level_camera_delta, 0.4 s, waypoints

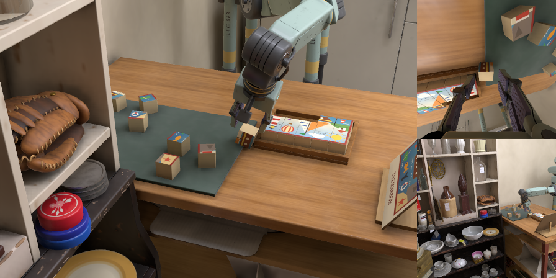R 86 571 1021, -6 86 51, -90 -27 34, 48. Base. Camera 657, 0 52 86, 100 1 0

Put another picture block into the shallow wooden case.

R497536518499500500500 B500500500
